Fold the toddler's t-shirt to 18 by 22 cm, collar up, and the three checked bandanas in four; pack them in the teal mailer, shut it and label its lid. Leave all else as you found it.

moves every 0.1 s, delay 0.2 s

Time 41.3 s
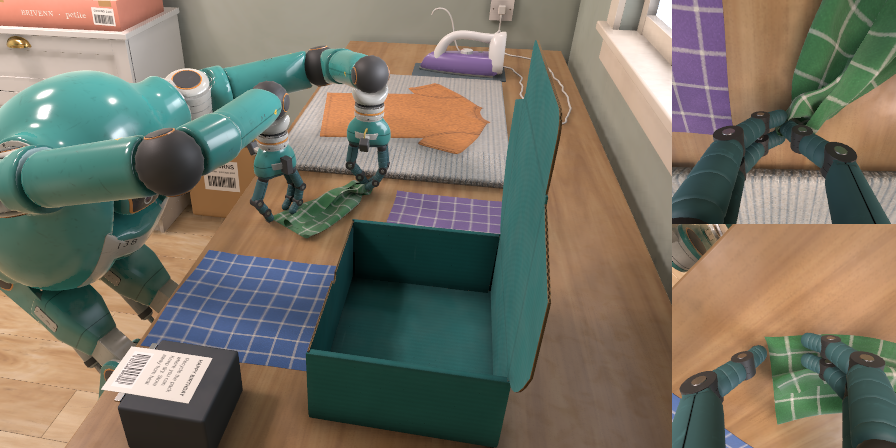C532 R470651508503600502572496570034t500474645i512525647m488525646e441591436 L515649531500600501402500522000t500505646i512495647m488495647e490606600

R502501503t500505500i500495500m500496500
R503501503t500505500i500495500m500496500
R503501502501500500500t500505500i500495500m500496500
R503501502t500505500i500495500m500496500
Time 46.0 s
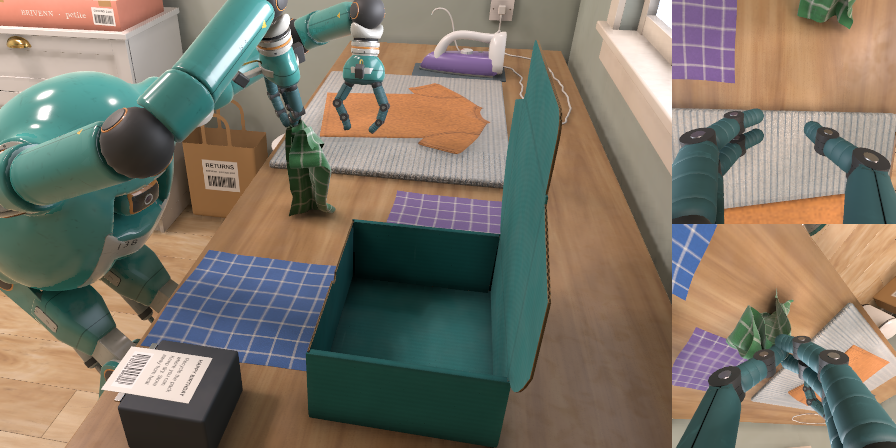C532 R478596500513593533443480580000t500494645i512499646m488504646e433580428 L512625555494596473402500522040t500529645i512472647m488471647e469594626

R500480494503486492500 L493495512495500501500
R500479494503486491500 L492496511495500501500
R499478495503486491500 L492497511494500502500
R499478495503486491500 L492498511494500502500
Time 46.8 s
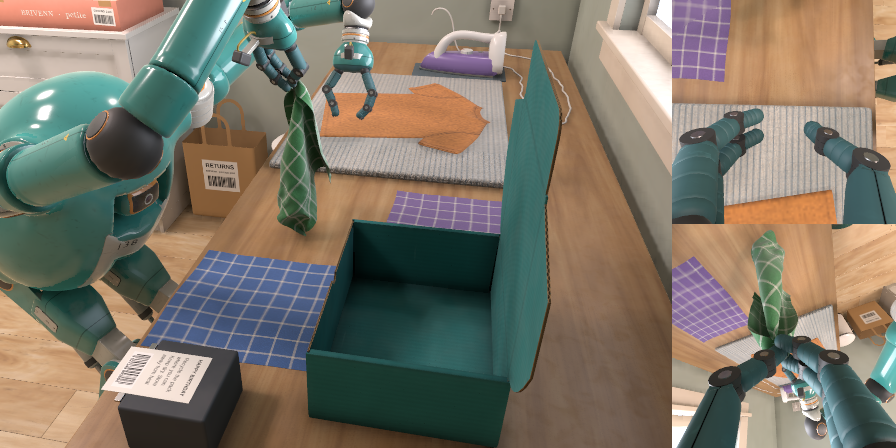C532 R478577496521585548412495548000t500495645i512499646m488504646e430578425 L505621565490589455402500522040t500529645i512472647m488471647e452587635

R499477497503490488500 L491501507490500502500
R500479497502490489500 L492500507491501502500
R500483497502492491500 L494500506493500502500
R499488498502495494500 L495501504495500502500
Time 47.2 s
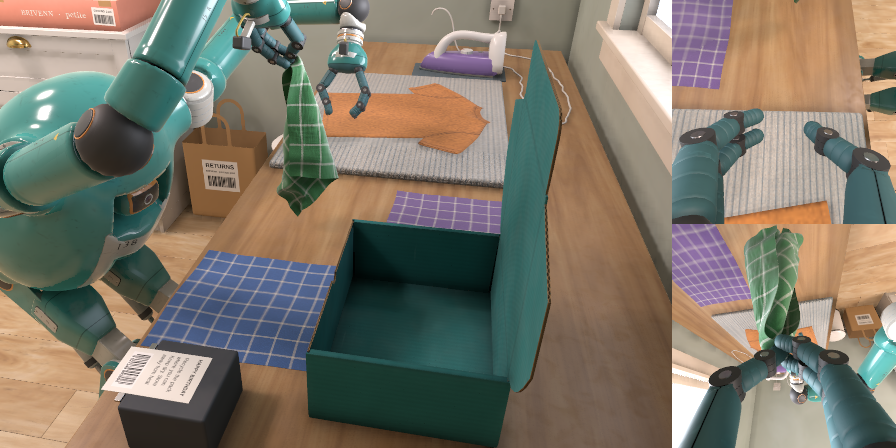C532 R477566495527578556406509533000t500495645i512499646m488504646e428576423 L501621568487581442402500522040t500529645i512472647m488471647e443585639

R500494499501498497500
R500498500
hold
hold
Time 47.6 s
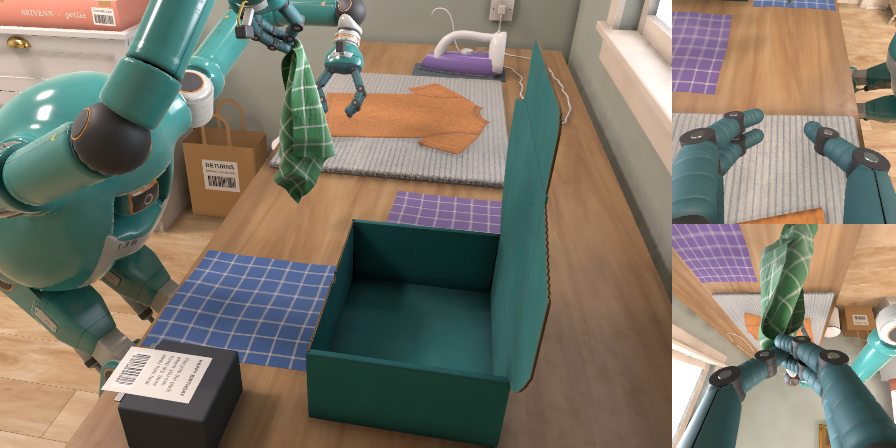C532 R477562494530575559405516528000t500495645i512499646m488504646e428576423 L499622569486577438402500522040t500529645i512472647m488471647e441585639

hold
hold
hold
hold
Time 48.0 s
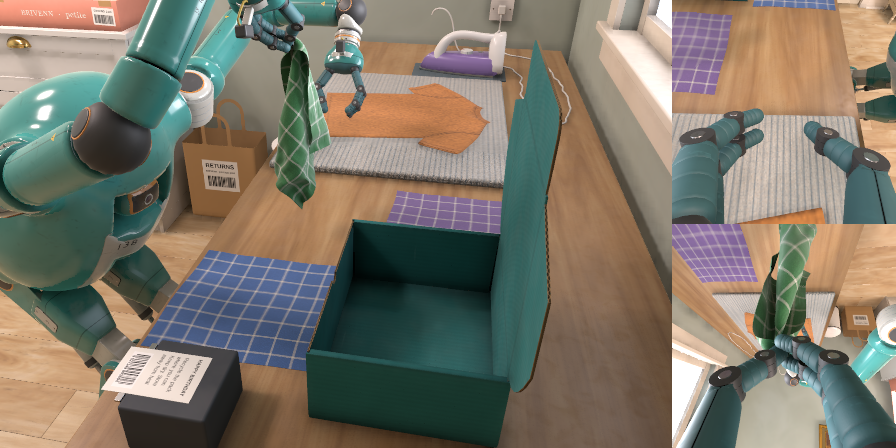C532 R477562494530575559405516528000t500495645i512499646m488504646e428576423 L499622569486577438402500522040t500529645i512472647m488471647e441585639

hold
hold
hold
hold
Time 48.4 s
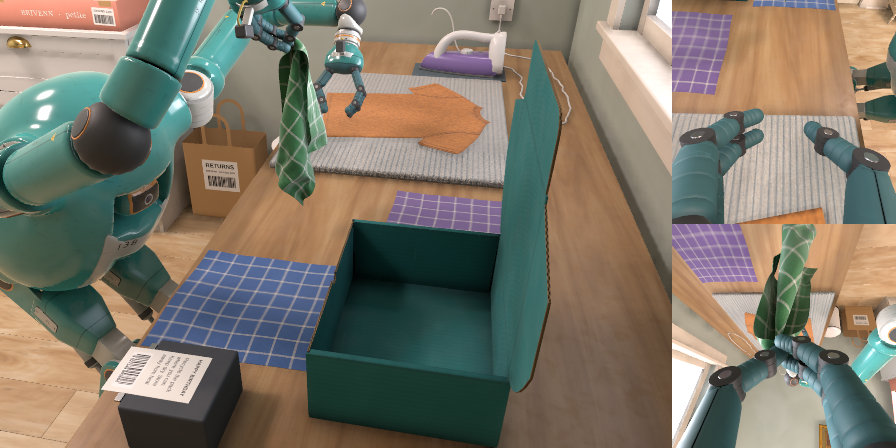C532 R477562494530575559405516528000t500495645i512499646m488504646e428576423 L500622569486577438402500522040t500529645i512472647m488471647e441585639

hold
hold
hold
hold
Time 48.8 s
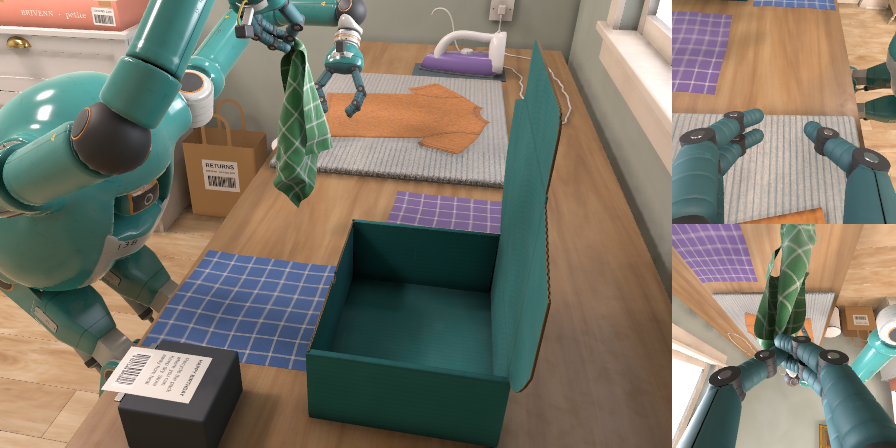C532 R477562494530575559405516528000t500495645i512499646m488504646e428576423 L500622569486577438402500522040t500529645i512472647m488471647e441585639

hold
hold
hold
hold
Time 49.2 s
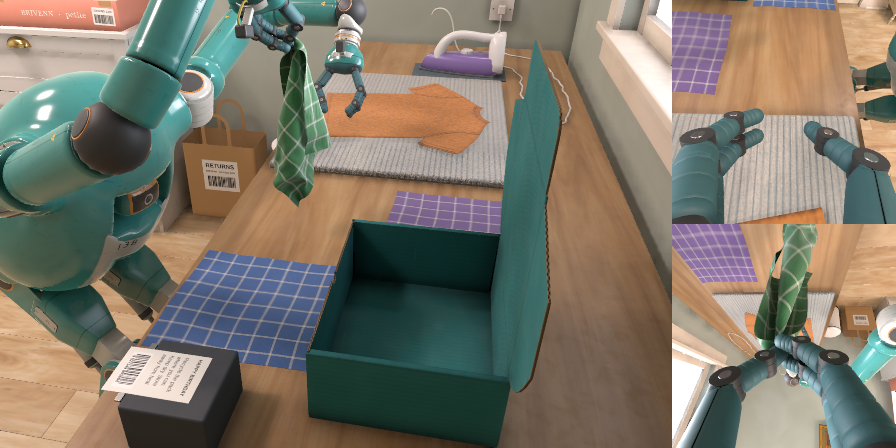C532 R477562494530575559405516528000t500495645i512499646m488504646e428576423 L500622569486577438402500522040t500529645i512472647m488471647e441585639

hold
hold
hold
hold
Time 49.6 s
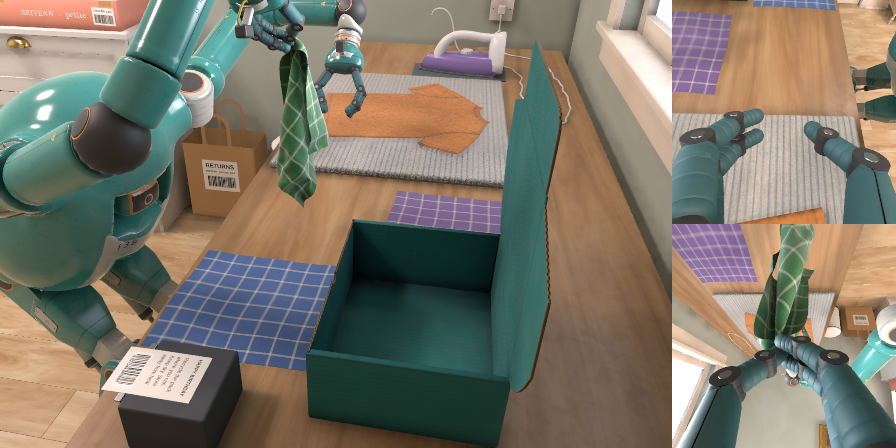C532 R477562494530575559405516528000t500495645i512499646m488504646e428576423 L500622569486577438402500522040t500529645i512472647m488471647e441585639

hold
hold
hold
hold
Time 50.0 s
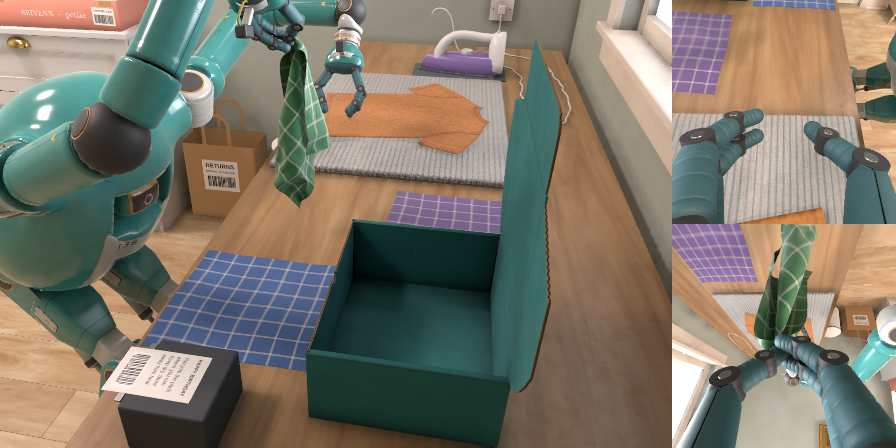C532 R477562494530575559405516528000t500495645i512499646m488504646e428576423 L500622569486577438402500522040t500529645i512472647m488471647e441585639

hold
hold
hold
hold
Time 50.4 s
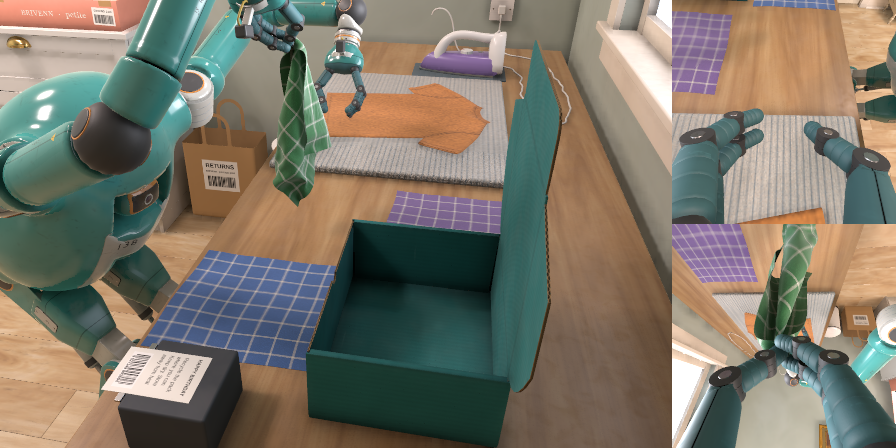C532 R477562494530575559405516528000t500495645i512499646m488504646e428576423 L500622569486577438402500522040t500529645i512472647m488471647e441585639

hold
hold
hold
hold
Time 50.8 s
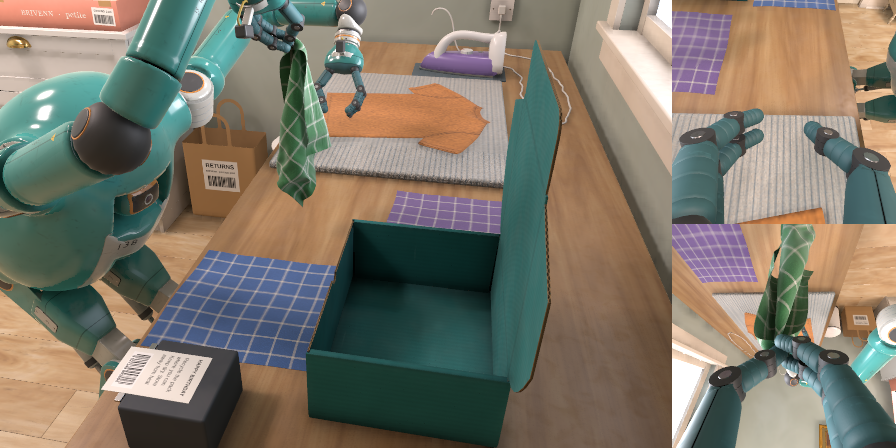C532 R477562494530575559405516528000t500495645i512499646m488504646e428576423 L500622569486577438402500522040t500529645i512472647m488471647e441585639

hold
hold
hold
hold
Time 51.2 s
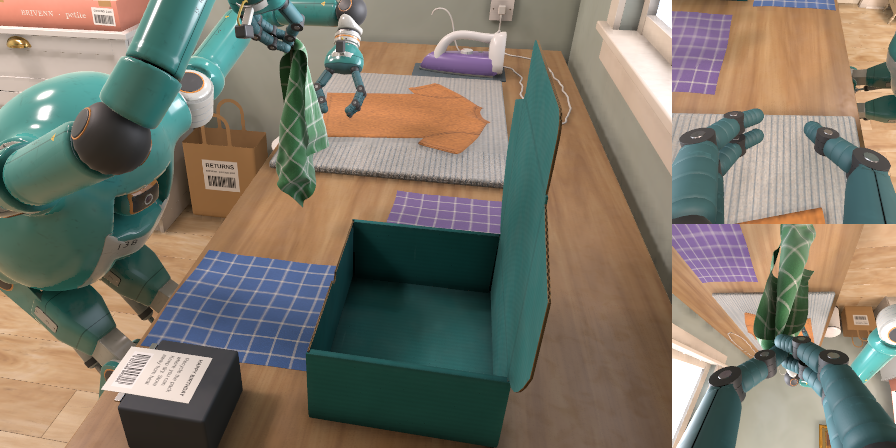C532 R477562494530575559405516528000t500495645i512499646m488504646e428576423 L500622569486577438402500522040t500529645i512472647m488471647e441585639

hold
hold
hold
hold
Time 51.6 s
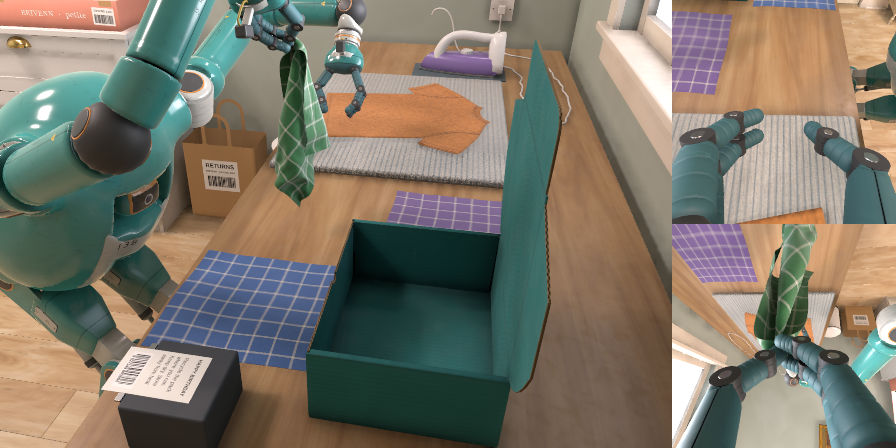C532 R477562494530575559405516528000t500495645i512499646m488504646e428576423 L500622569486577438402500522040t500529645i512472647m488471647e441585639

hold
R501500500500501500500 L500499497499499500500
R502500500500503500500 L500498494497498500500
R502499500500506500500 L500498490496498500500
R503499499500509500500 L500498487495497500500
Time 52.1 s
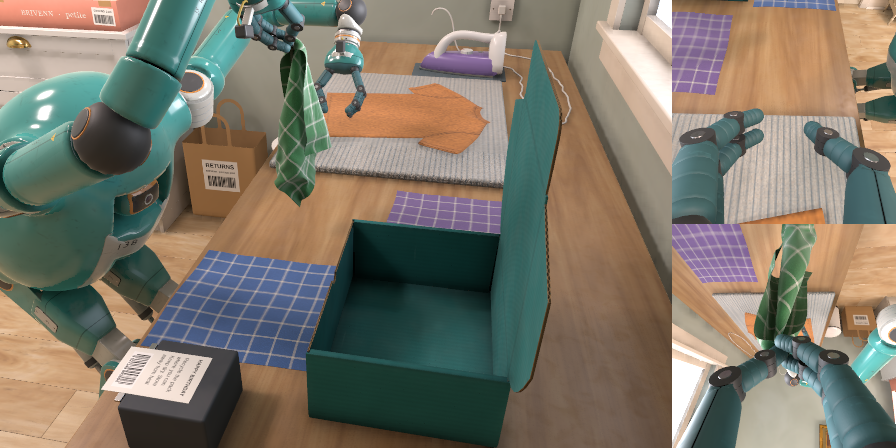C532 R477562494530575558406516529000t500495645i512499646m488504646e428575423 L500621568486576437402500521040t500529645i512472647m488471647e441585639

R504500499500510499500 L500498485494496500500
R504501499500511499500 L500497484493496500500
R504500499500511500500 L501497484493496500500
R504500499500511500500e495493499 L501497483494496500500
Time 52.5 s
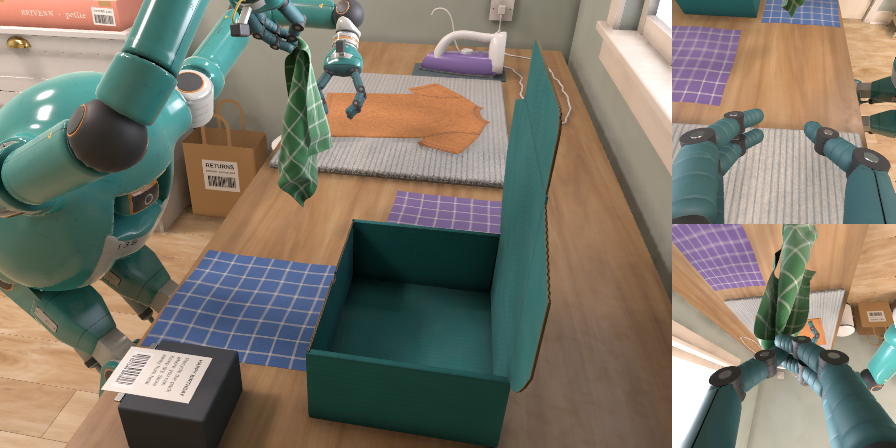C532 R479562494538575554410516541000t500495645i512499646m488504646e426574422 L500620562489571430401501516040t500529645i512472647m488471647e440585640

R505500500500511500500e494492499 L501497483494496500500
R504500500500511500500e496492501 L500497483493496500500
R504500499500511500500 L500497484493496500500
R504500499500511500500 L500497483493496500500
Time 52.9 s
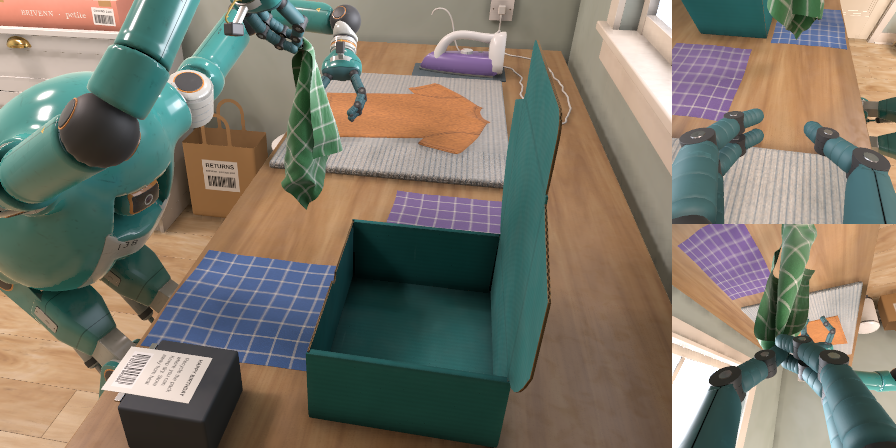C532 R481562493547575546419516556000t500495645i512500647m488504646e424571422 L500619555494564423401503510040t500529645i512472647m488471647e440586640

R505500499500511500500 L501497483493496500500
R505500500500511500500 L501497483493496500500
R504500500500511500500 L500497484494495500500
R504500500500511500500 L500497484494495500500
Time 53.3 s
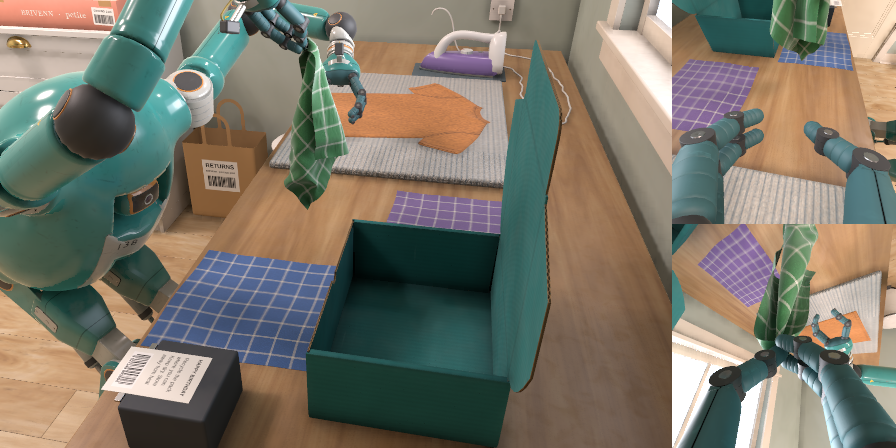C532 R483562492554575538429516568000t500495645i512500647m488503646e424569423 L500617547499555417400503504040t500529645i512472647m488471647e441586640

R504500500500512500500 L500497483493496500500
R505500500500511501500 L501498483493496500500
R505500500500511500500t500529481 L501498483493496500500
R505500499500511500500 L500497483493496500500
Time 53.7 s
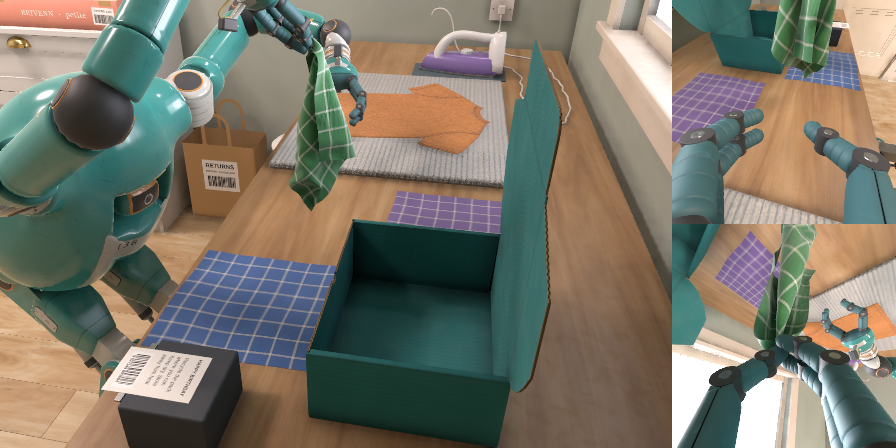C532 R485562492560575528442516580000t500495645i512501647m488503646e423566426 L501616540504547412400503497040t500529645i512472647m488471647e441587640

R504500499500511500500 L500497483493496500500
R504500500500511500500 L500497483494496499500
R505501500500511500500 L500497483494496500500
R505500500500511500500 L501497483493496500500
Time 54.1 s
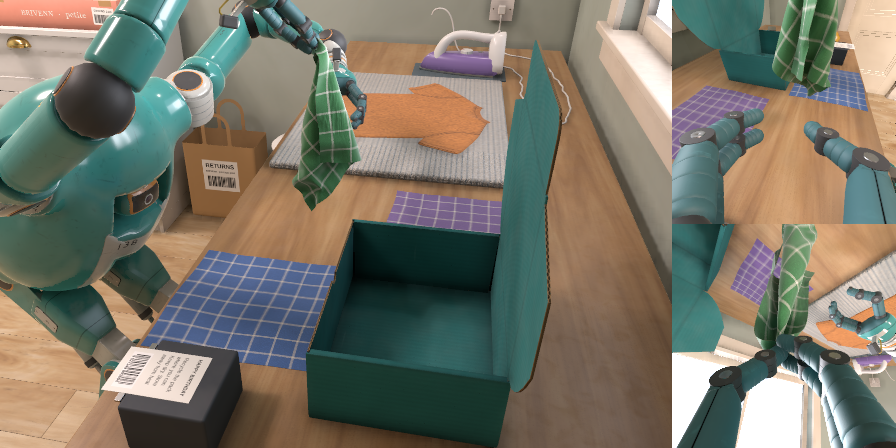C532 R487562492563575518456516588000t500496645i512501647m488503646e423564429 L501614532510538408400503491040t500529645i512472647m488471647e443588640

R505500500500511500500 L501498483493496500500
R505500500500511500500 L500498483494496500500
R504500500500511500500 L500497484494496500500
R504499499500510500500 L500498486494496500500
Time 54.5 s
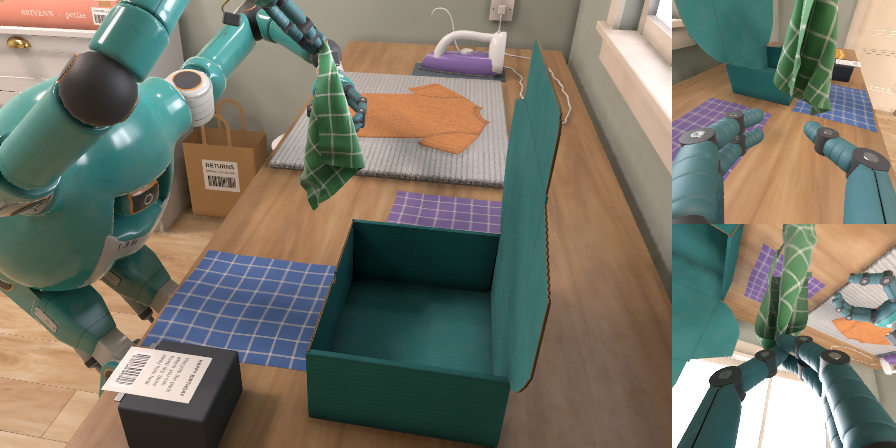C532 R490562491565575508471516594000t500496645i512501647m488503646e424562433 L501613524515529406401502484040t500529645i512472647m488471647e447589639

R503500500500507500500 L501498489495497500500
R502500500500505500500 L500499492497498500500
Re498496503 L500499496
R500500500500501500500
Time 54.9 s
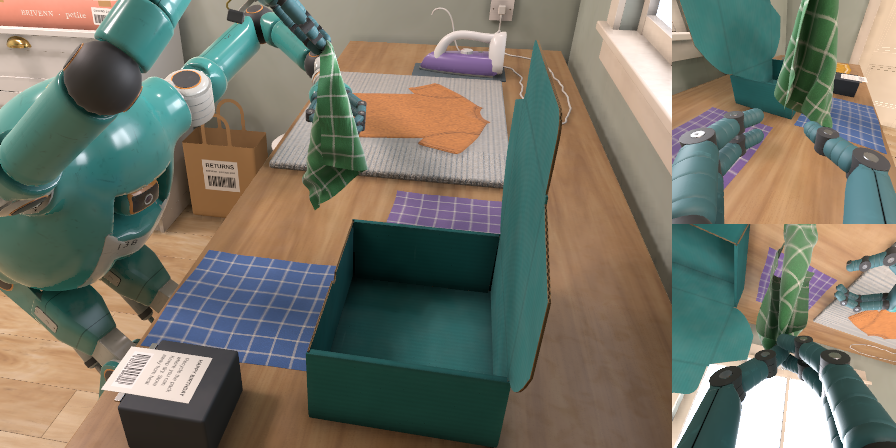C532 R491562491566575499483516597000t500496645i512501647m488503646e424560436 L501612519520522404402500479040t500529645i512472647m488471647e450591638

hold
hold
hold
hold
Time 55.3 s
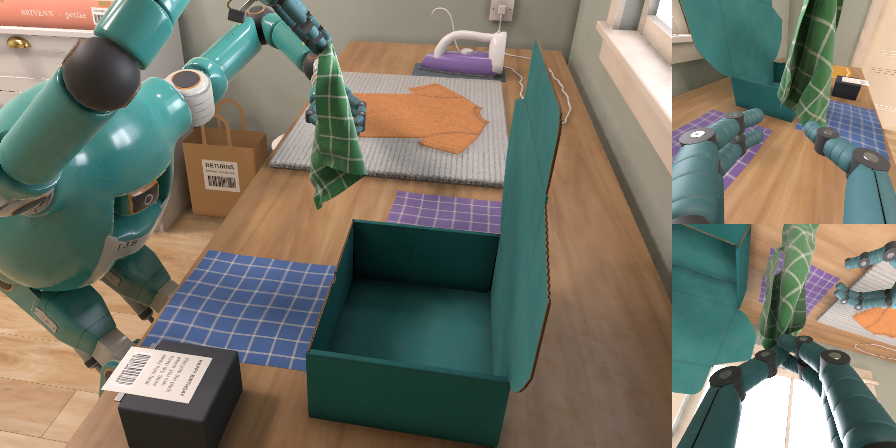C532 R491562491566575498485516598000t500496645i512501647m488503646e423559437 L501612518521521405402500479040t500529645i512472647m488471647e450591638

hold
hold
hold
hold
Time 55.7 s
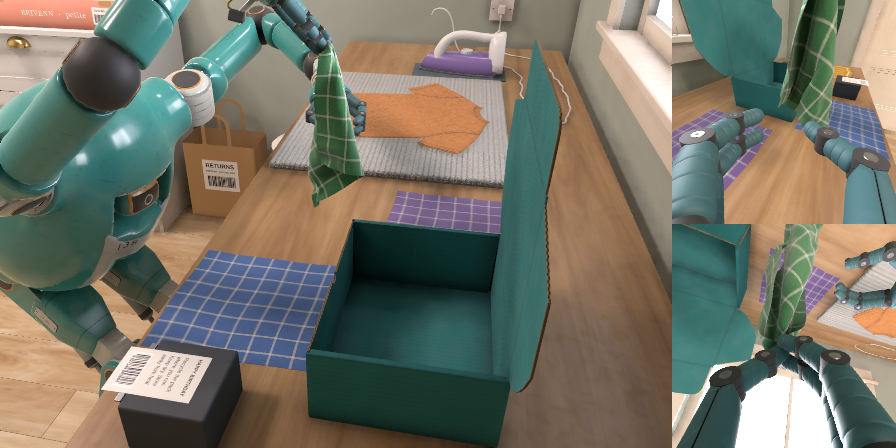C532 R491562491566575498485516597000t500496645i512501647m488503646e423559437 L501612518521521405402500479040t500529645i512472647m488471647e450591638

hold
hold
hold
hold
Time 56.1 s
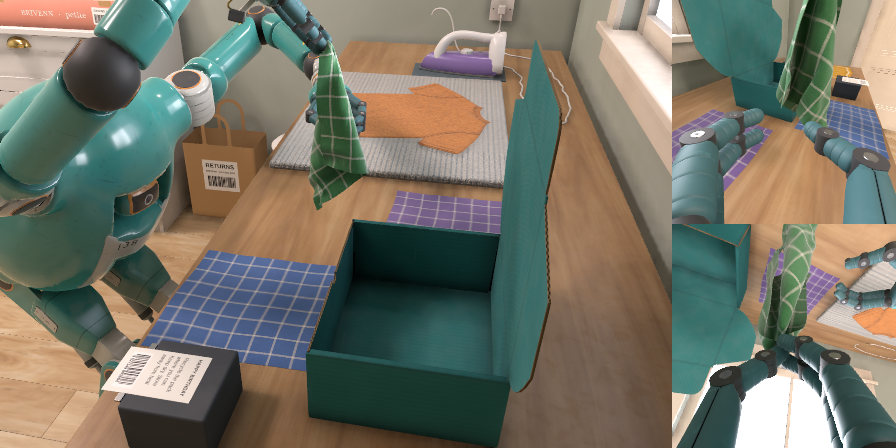C532 R491562491566575498485516597000t500496645i512501647m488503646e423559437 L501612518521521405402500479040t500529645i512472647m488471647e450591638

hold
hold
hold
hold
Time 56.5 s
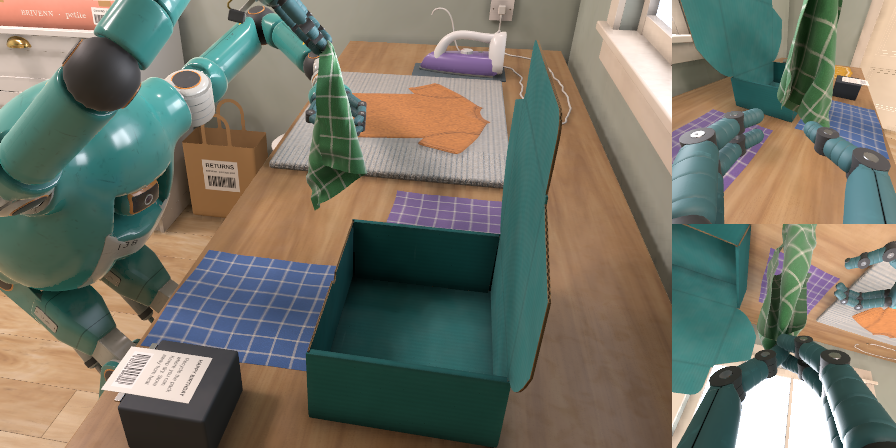C532 R491562491566575498485516598000t500496645i512501647m488503646e423559437 L501612518521521405402500479040t500529645i512472647m488471647e450591638

hold
hold
hold
hold
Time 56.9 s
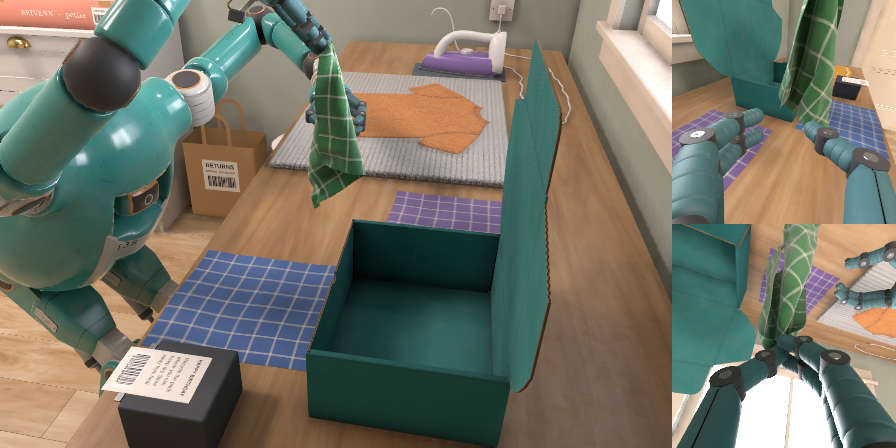C532 R491562491566575498485516598000t500496645i512501647m488503646e423559437 L501612518521521405402500479040t500529645i512472647m488471647e450591638

hold
L500500497t500499500i500502500m500502500
L501500493t500495500i500506500m500505500
L501500489m500505500
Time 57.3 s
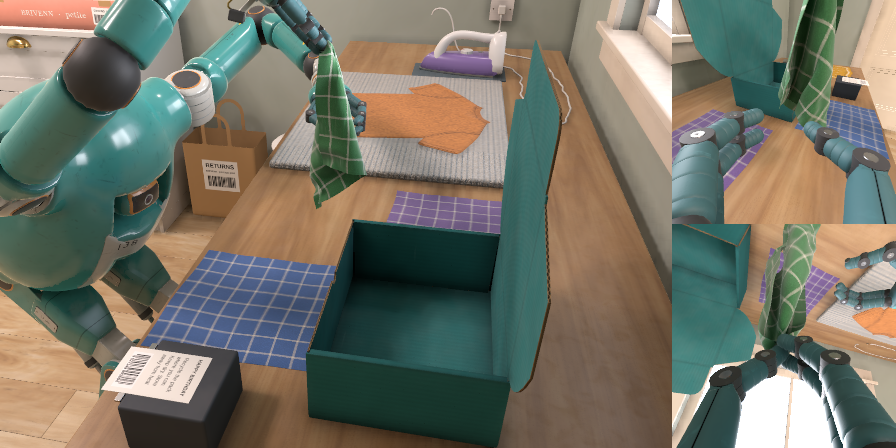C532 R491562491566575498485516598000t500496645i512501647m488503646e423559437 L501612518521521405402500479040t500529645i512472647m488472647e451591637

L502500486t500495500m500505500
L502499484t500494499i500506499m500505499
L502500483t500499500i500501500m500502500
L503501482
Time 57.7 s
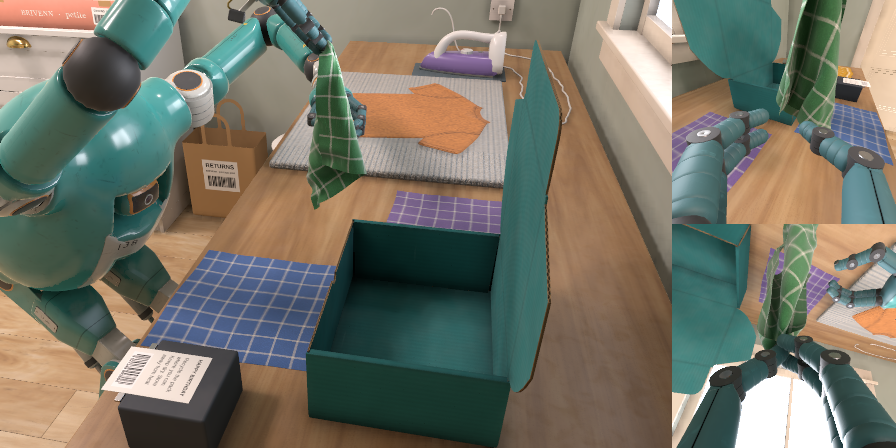C532 R491562491566575498485516598000t500496645i512501647m488503646e423559437 L502611512521521404402500479028t500523645i512478647m488478647e456591634

L503501482
L503501483
L504500484500499500500
L504501485
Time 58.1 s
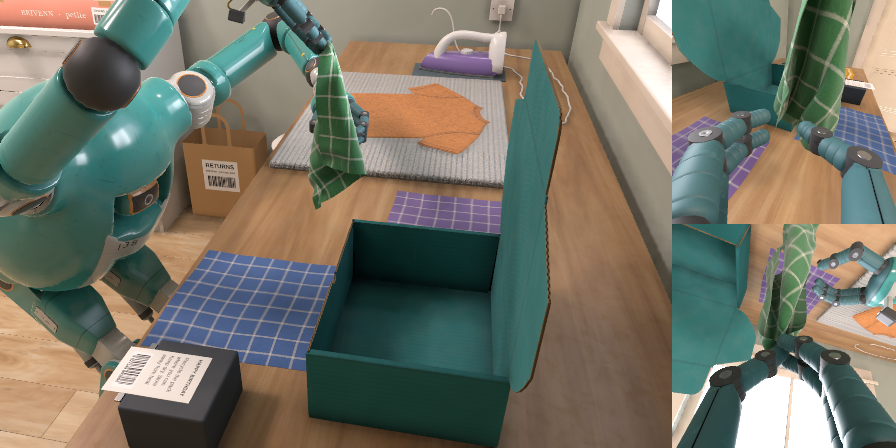C532 R491562491566575498485516598000t500496645i512501647m488503646e423559437 L503612504520521404402500479027t500523645i512478647m488478647e464594630

L504503486
L503504489
L503503492
hold
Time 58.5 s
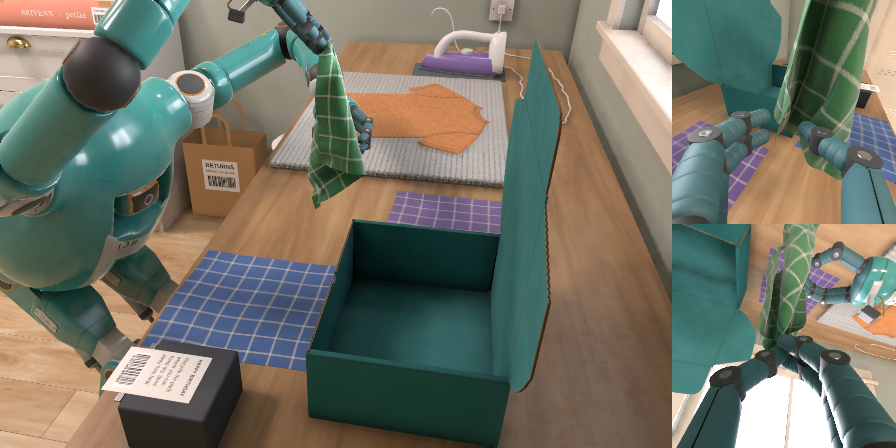C532 R491562491566575498485516598000t500496645i512501647m488503646e423559437 L504613498520521404402500479028t500523645i512478647m488478647e470598626

hold
hold
hold
hold
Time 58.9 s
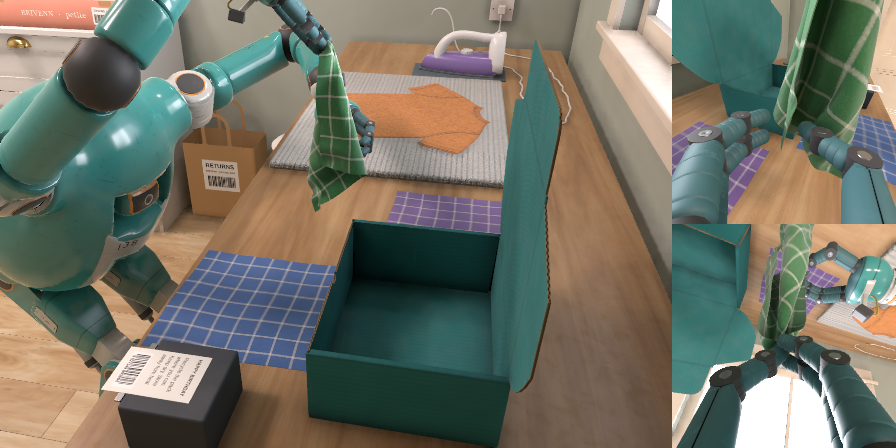C532 R491562491566575498485516597000t500496645i512501647m488503646e423559437 L505613497521521404402500479028t500523645i512478647m488478647e471598625

hold
hold
hold
hold
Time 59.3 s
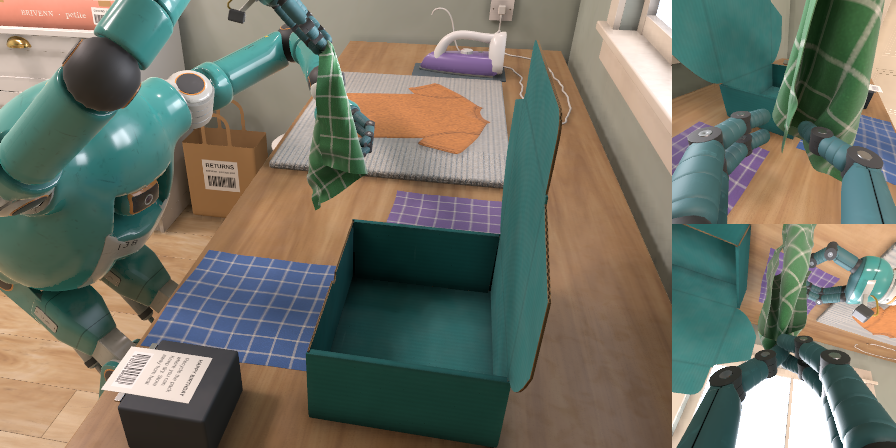C532 R491562491566575498485516597000t500496645i512501647m488503646e423559437 L505613497521521404402500479028t500523645i512478647m488478647e471598625

hold
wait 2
Lt500496500i500505500m500504500
Lm500505500
Lt500496500i500506500m500505500
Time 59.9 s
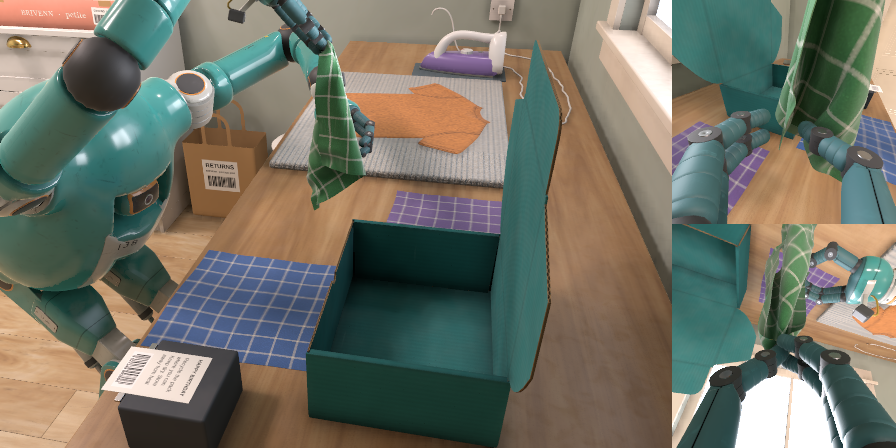C532 R491562491566575498485516598000t500496645i512501647m488503646e423559437 L505613497521521404402500479026t500522645i512479647m488479647e471598625

Lt500496500i500506500m500505500
Lt500496500i500506500m500505500
Lt500496500i500506500m500505500
Lt500496500i500506500m500505500
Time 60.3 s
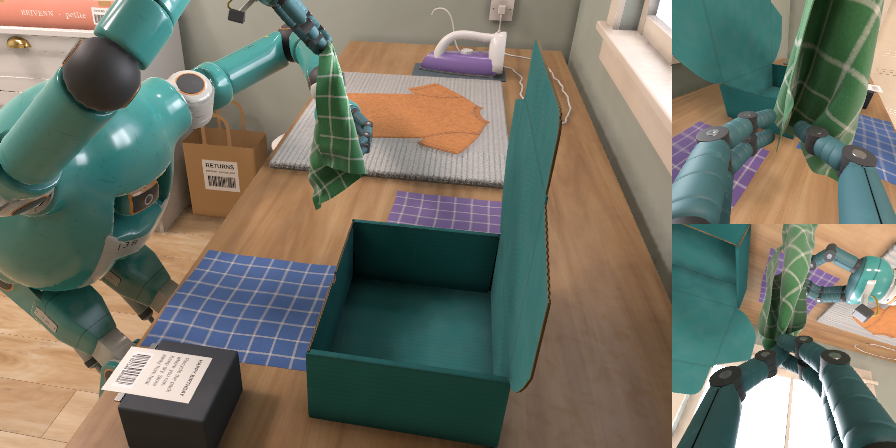C532 R491562491566575498485516598000t500496645i512501647m488503646e423559437 L505613497521521404402500479014t500517645i512486647m488485647e471598625

Lt500496500i500506500m500505500
Lt500496501i500506500m500505500
Lt500496501m500505500
Lt500495500m500505500
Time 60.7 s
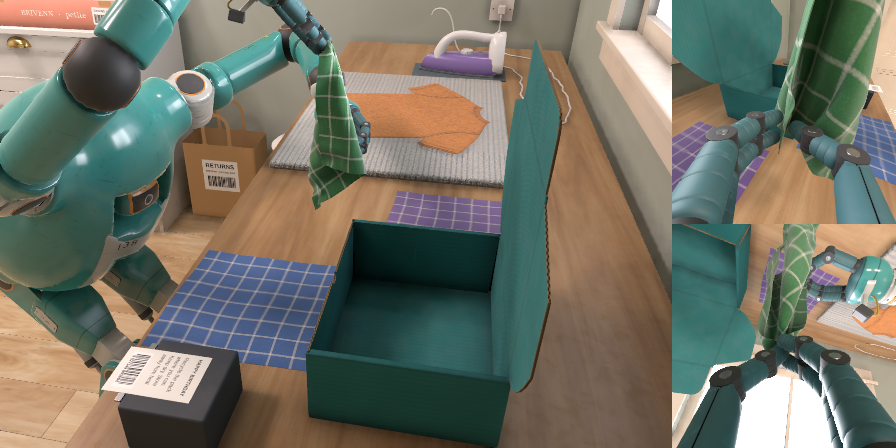C532 R491562491566575498485516598000t500496645i512501647m488503646e423559437 L505613497521521404402500479003t500512645i512493647m488491647e471598625

Lt500494500i500506500m500506500
Lt500494500m500506500
Lt500494499i500505499
Lt500492496i500508496m500506497
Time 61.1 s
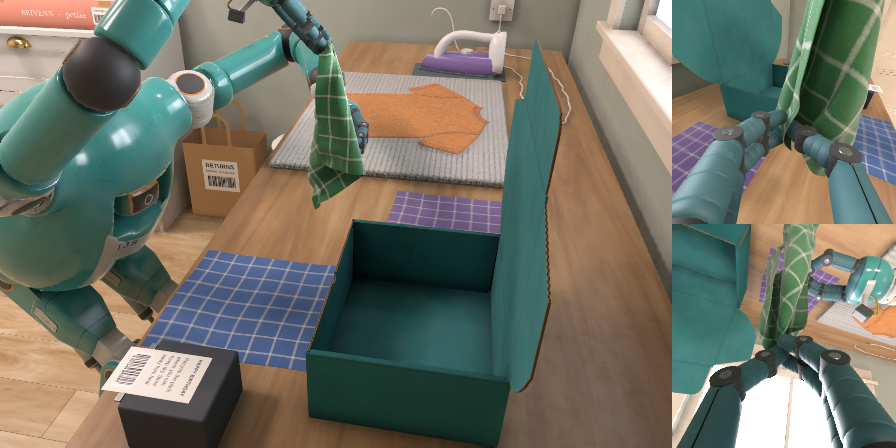C532 R491562491566575498485516597000t500496645i512501647m488503646e423559437 L505613497521521404402500479000t500508647i512496648m488495648e471598625

Lt500480489i500517491m500516492
Lt500470481i500525485m500524486
Lt500468479i500527484m500526485
hold
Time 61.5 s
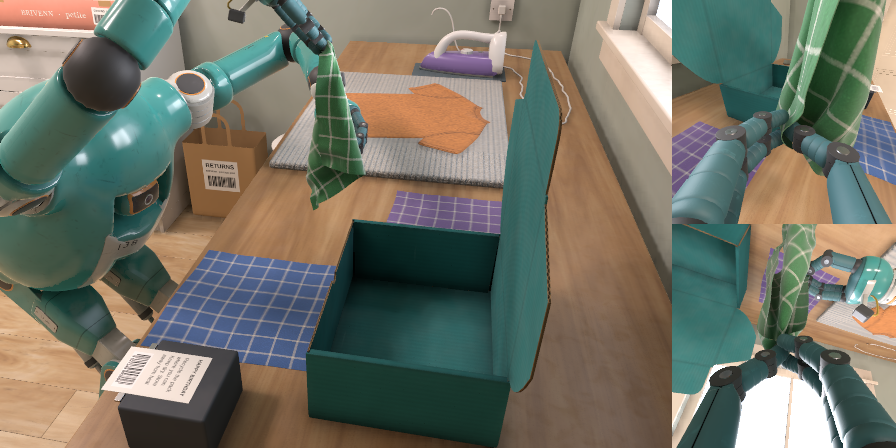C532 R491562491566575498485516598000t500496645i512501647m488503646e423559437 L505613497521521404402500479000t500505645i512497647m488499647e471598625

Lm500522486
hold
hold
hold
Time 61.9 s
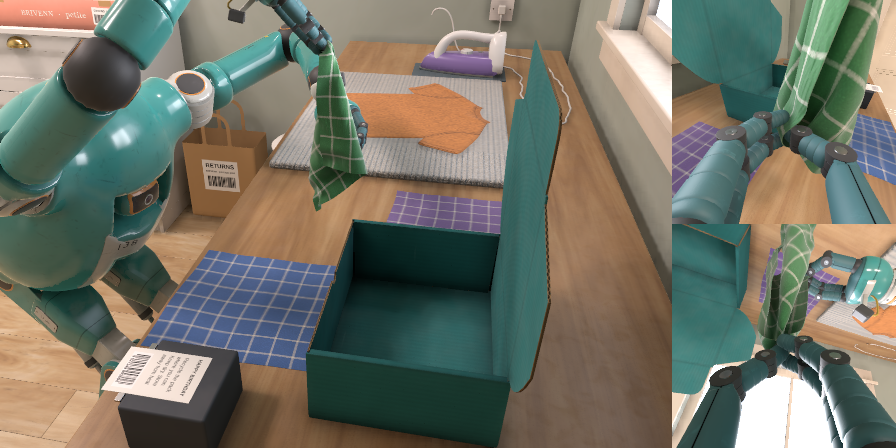C532 R491562491566575498485516598000t500496645i512501647m488503646e423559437 L505613497521521404402500479000t500503645i512497647m488500646e471598625

hold
hold
hold
hold
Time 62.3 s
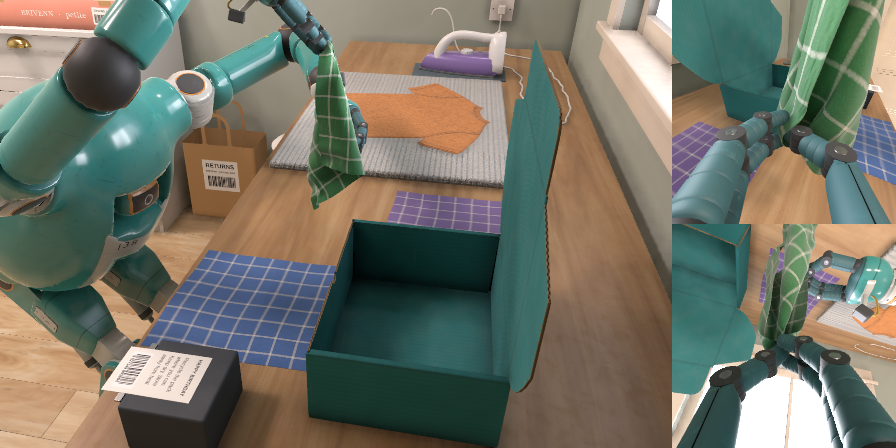C532 R491562491566575498485516598000t500496645i512501647m488503646e423559437 L505613497521521404402500479000t500503645i512497647m488500646e471598625

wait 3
R499501499502500502500 L500498502502500500500
R497502499504500503500 L500496504504501500500
R495504498506501505500 L499494508506503501500
R494505498508501506500 L498493510507504501500
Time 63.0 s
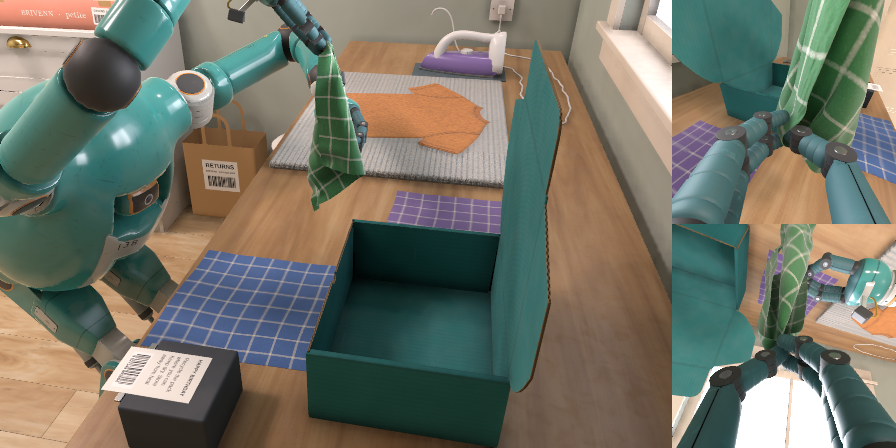C532 R491562491564577500484513598000t500496645i512501647m488503646e424560436 L505612498520524405402501479000t500503645i512497647m488500646e471598625

R493506498510501507500 L496492512509505501500
R491507497511501508500 L495490513510505501500
R491508497511501508500 L494489514510505501500t500472481
R491507497511501508500 L494490514510505501500
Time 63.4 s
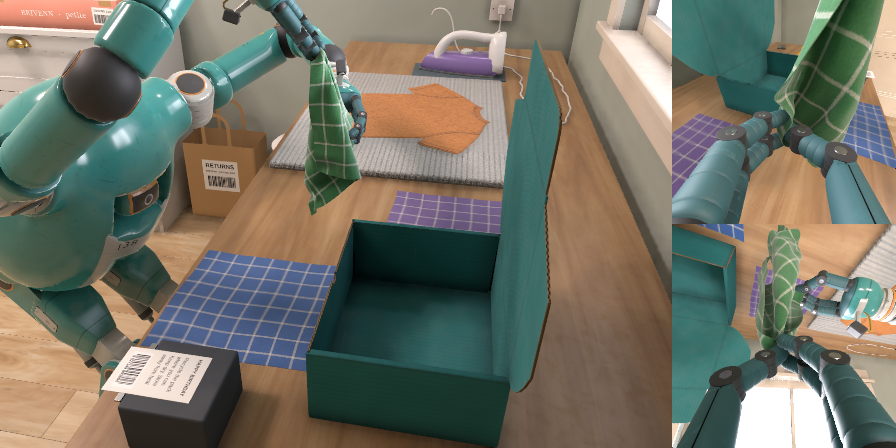C532 R487565490556582511485497599000t500496645i512501647m488503646e424563432 L503609503514536408401501486000t500503644i512497647m488500646e468596627

R491508498511501508500 L493491514510505501500
R490508498511501509500 L492490514510504501500
R490508498511501509500 L492490515510504501500
R489508499510501508500e498509487 L491490515510505501500
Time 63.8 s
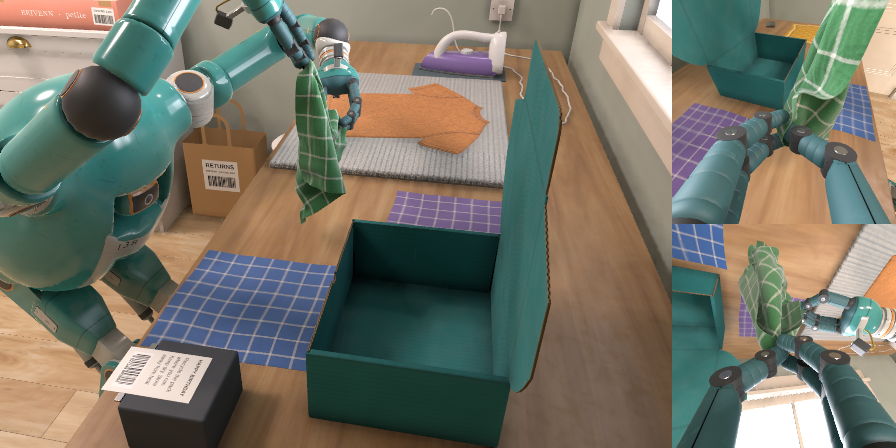C532 R483568489546585524488479597000t500496645i512501647m488503646e425567427 L500605510507550413400502493000t500503644i512497647m488500646e467594627

R489508499510501508500e497509486 L491490514510505502500
R489508499510501508500 L490490514510504501500
R489509500507501508500 L490491514510504500500
R489509500504502508500 L489490515511505500500e504495495
